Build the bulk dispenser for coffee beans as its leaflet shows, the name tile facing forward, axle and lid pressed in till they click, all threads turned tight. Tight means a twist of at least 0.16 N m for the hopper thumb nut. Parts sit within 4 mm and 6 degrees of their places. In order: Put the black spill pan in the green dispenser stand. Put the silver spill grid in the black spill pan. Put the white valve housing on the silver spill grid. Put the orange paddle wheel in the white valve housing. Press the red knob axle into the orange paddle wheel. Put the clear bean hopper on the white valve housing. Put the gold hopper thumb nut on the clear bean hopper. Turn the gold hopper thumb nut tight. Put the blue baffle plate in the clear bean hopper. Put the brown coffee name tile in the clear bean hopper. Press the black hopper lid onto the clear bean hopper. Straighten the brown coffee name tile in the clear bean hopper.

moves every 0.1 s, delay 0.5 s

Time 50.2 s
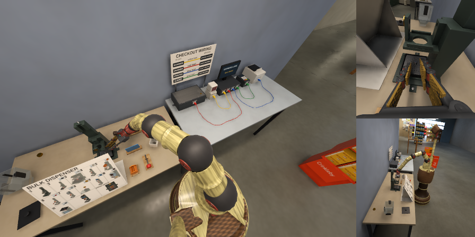C555 R369722339425551459446487583025e477611317

R548476507506513480539
R552476507505514478500
R557475507505516476500
R560475506504517475500
R561475505502516475500
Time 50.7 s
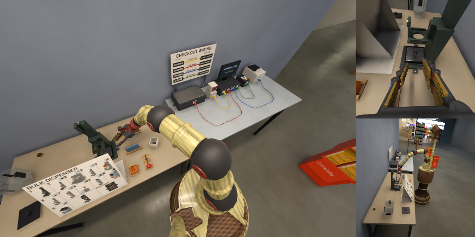C555 R386712345429565472455488588047e487591313

R563478505500516474500e509467490
R565482506500517473500
R563489505499517475500
R557499503498515477500
R541508502498510483500
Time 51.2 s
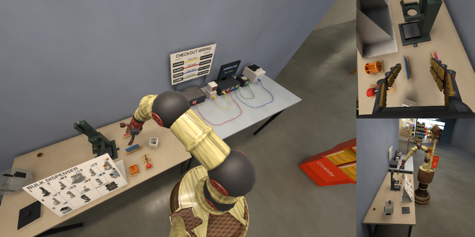C554 R413700349453588495477493597086e498563302

R524513501499505490500
R511509500
R505503499
hold
hold
